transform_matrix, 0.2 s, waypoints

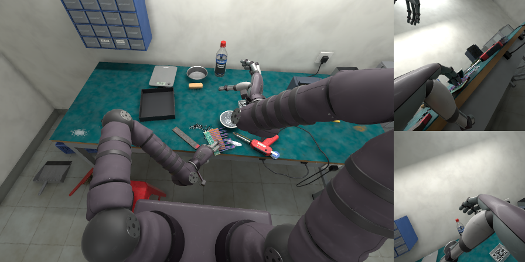R 613 -78 418, 70 64 -32, 71 -59 38, 114, tips 15 -24 137, 21 109 141, 4 109 141, -13 110 136, -28 111 118. L 509 -43 -13, 59 -37 -72, -55 46 -69, 82, tips 15 6 139, 24 -91 141, 7 -91 140, -9 -32 70, -22 -31 62. Camera 44 6 869, 56 5 -83, 9 -100 0
right matrix: -0.052 0.709 0.704 0.613 0.492 -0.595 0.636 -0.078 0.869 0.379 -0.317 0.418; gripper: 0.114; thumb: 0.015 -0.024 0.137; index: 0.021 0.109 0.141; middle: 0.004 0.109 0.141; ring: -0.013 0.110 0.136; little: -0.028 0.111 0.118
left matrix: -0.589 -0.552 0.590 0.509 -0.805 0.464 -0.369 -0.043 -0.070 -0.693 -0.718 -0.013; gripper: 0.082; thumb: 0.015 0.006 0.139; index: 0.024 -0.091 0.141; middle: 0.007 -0.091 0.140; ring: -0.009 -0.032 0.070; little: -0.022 -0.031 0.062

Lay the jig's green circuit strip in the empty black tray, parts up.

right matrix: -0.052 0.708 0.704 0.614 0.493 -0.595 0.635 -0.078 0.869 0.380 -0.318 0.418
left matrix: -0.590 -0.554 0.588 0.501 -0.805 0.467 -0.367 -0.047 -0.070 -0.689 -0.721 -0.013; gripper: 0.081; thumb: 0.015 0.007 0.140; index: 0.024 -0.089 0.141; middle: 0.007 -0.090 0.141; ring: -0.009 -0.033 0.070; little: -0.022 -0.032 0.062
